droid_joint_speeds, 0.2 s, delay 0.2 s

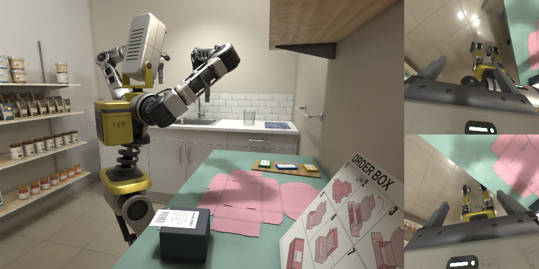R joints 130 19 -91 95 -51 97 -101, 341 -21 348, 0 0 -100, 0 -100 0, 110. L joints 14 138 32 109 -26 106 -142, 232 252 437, 0 0 -100, 0 -100 0, 110. Torso joints 449. Base. Camera -284 -971 405, 55 81 -20, 83 -56 0

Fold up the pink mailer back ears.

[0.00, 0.01, 0.00, 0.01, 0.00, 0.00, 0.00, 0.00, 0.00, 0.01, 0.01, 0.00, 0.01, 0.00, 0.00, 0.00, 0.000, 0.040, 0.002, -0.61]
